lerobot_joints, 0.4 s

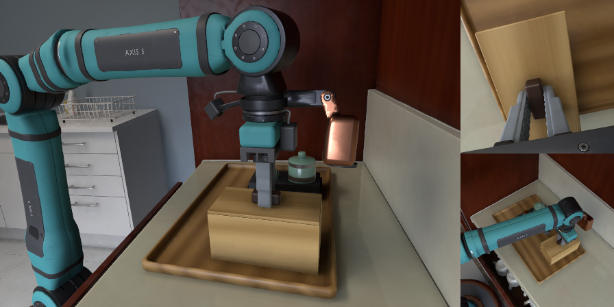R joints 12 2 88 0 90 -10, 662 -123 103, 0 0 -100, 4 100 0, 17. Camera 736 -555 311, -27 91 -30, 96 27 -6
{"j1.pos": 11.5, "j2.pos": 1.7, "j3.pos": 88.2, "j4.pos": 0.0, "j5.pos": 90.0, "j6.pos": -9.5, "grip.pos": 16}

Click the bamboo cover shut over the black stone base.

{"j1.pos": 9.6, "j2.pos": 1.6, "j3.pos": 85.5, "j4.pos": 0.0, "j5.pos": 92.8, "j6.pos": -7.5, "grip.pos": 8}
